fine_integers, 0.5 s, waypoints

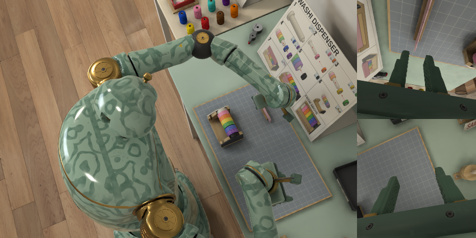R 438 -250 210, 46 -8 -88, -17 -99 0, 58. L 540 90 96, -1 45 -89, -100 -1 0, 24. Base. Camera 189 -494 1469, 3 42 -91, 92 -36 -13
43798,-24998,20979,29982,-2553,7506,5778,54024,9020,9558,-19716,19477,4732,2445,0,0,0

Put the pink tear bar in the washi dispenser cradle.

43863,-24961,20903,29966,-2546,7469,5778,54035,8986,3488,-19653,19446,4759,2445,-5,9,11
